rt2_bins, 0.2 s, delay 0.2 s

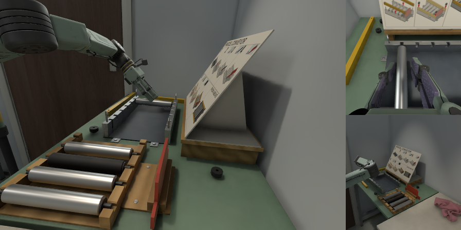R 761 296 73, 70 2 -71, 3 -100 0, 39. Base. Camera 932 -431 268, -10 93 -36, 99 13 7

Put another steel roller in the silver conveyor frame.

0 124 90 129 128 126 128 171 128 128 128
